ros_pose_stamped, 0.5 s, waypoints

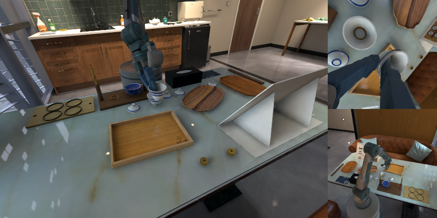R 494 -294 871, 44 1 -90, 90 1 44, 10. Base. Camera 988 -703 1187, -60 57 -56, 71 71 -3
pose: {position: {x: 0.4941, y: -0.2945, z: 0.8707}, orientation: {x: 0.686, y: 0.692, z: 0.161, w: 0.158}}
gripper: {position: 0.0100}
base: {forward: 0.0000, left: 0.0000, turn_left: 0.000}

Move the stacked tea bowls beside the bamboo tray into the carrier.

pose: {position: {x: 0.3001, y: -0.3543, z: 0.8631}, orientation: {x: 0.693, y: 0.696, z: 0.133, w: 0.130}}
gripper: {position: 0.0000}
base: {forward: 0.0002, left: -0.0003, turn_left: 0.000}
